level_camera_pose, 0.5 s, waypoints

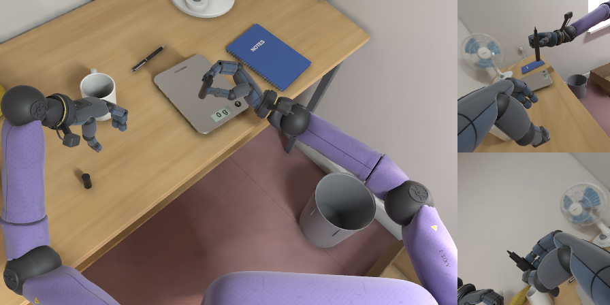R 80 723 588, -97 1 -24, -23 -30 93, 11, tips 17 24 105, 26 51 107, 7 51 107. L -122 794 482, 28 95 -10, -56 7 -83, 48, tips 16 -8 106, 26 -72 107, 7 -72 107. Camera 948, 14 86 50, 99 -16 0
R520681397403501476477470593011t500500500i500500500m500500500 L469699371528595490444507417048t500500500i500500500m500500500

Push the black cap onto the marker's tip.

R517681398403514479476477594000t503526490i500481491m500489496 L457713360502600499443501418048
